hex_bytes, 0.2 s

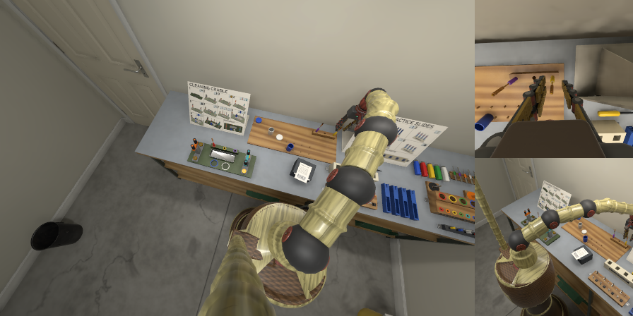R 688 891 591, -1 100 0, 96 1 -27, 37. Base. Camera 1018, 0 92 39, 100 0 0

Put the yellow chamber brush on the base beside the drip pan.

7F27F586C800800800B8C800800800
